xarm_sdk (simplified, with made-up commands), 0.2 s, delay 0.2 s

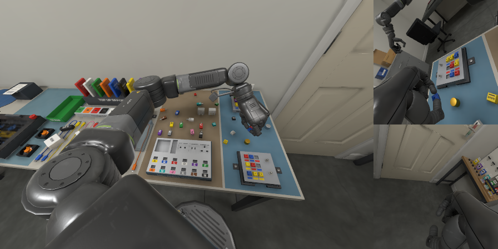R 360 -460 121, 0 0 -100, 98 -20 0, 10, tips 18 29 107, 18 65 108, 7 43 74, -10 40 66, -21 39 59. L 478 45 83, 11 -23 -97, 55 83 -14, 4, tips 18 -33 107, 18 -59 108, 7 -44 66, -10 -42 59, -21 -40 54. Base. Head 37 46. Camera 112 47 498, 47 42 -78, 60 -80 -7
right.set_servo_cartesian([359.8, -459.9, 121.4, -179.8, -0.1, 78.6])
right.set_gripper_position(92)
right.move_thumb(17.7, 28.7, 106.8)
right.move_index(17.5, 64.7, 107.6)
right.move_middle(6.5, 43.5, 74.1)
right.move_ring(-10.0, 40.4, 66.3)
right.move_little(-21.1, 39.2, 59.3)
left.set_servo_cartesian([477.9, 45.1, 82.6, -171.9, 12.6, 148.4])
left.set_gripper_position(35)
left.move_thumb(17.6, -32.5, 106.8)
left.move_index(18.2, -58.8, 107.9)
left.move_middle(6.6, -44.2, 66.3)
left.move_ring(-9.8, -41.6, 59.4)
left.move_little(-21.1, -40.2, 53.7)
base.move(0.0, 0.0, 0.0)
head.move(37.3, 45.8)

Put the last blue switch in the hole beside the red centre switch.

right.set_servo_cartesian([359.8, -460.2, 121.3, -180.0, 0.1, 78.4])
right.set_gripper_position(95)
right.move_thumb(17.7, 28.8, 106.7)
right.move_index(17.4, 64.5, 107.6)
right.move_middle(6.5, 43.6, 74.3)
right.move_ring(-10.1, 40.6, 66.3)
right.move_little(-20.8, 39.1, 59.2)
left.set_servo_cartesian([403.0, -28.6, 51.0, -171.5, 12.6, 124.1])
left.set_gripper_position(13)
left.move_thumb(17.5, -33.5, 105.8)
left.move_index(19.2, -55.4, 106.5)
left.move_middle(6.6, -44.2, 67.3)
left.move_ring(-10.4, -41.2, 59.9)
left.move_little(-20.8, -40.2, 53.8)
base.move(0.0, 0.1, 0.0)
